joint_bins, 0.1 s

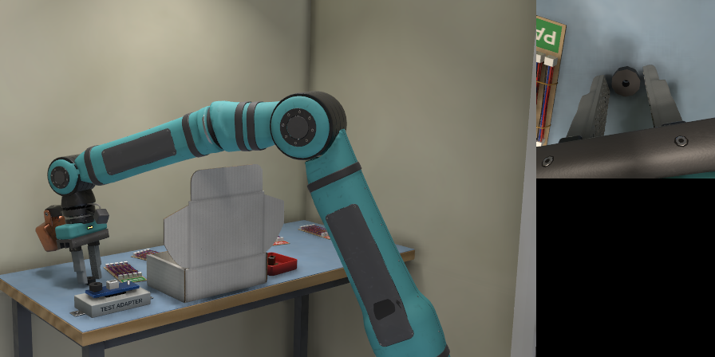R joints 9 21 88 1 81 7, 808 -111 20, -17 5 -98, 28 96 0, 34. Camera 77 1273 498, 23 -96 -17, -97 -24 2

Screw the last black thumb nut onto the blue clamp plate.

128 128 128 128 128 128 0
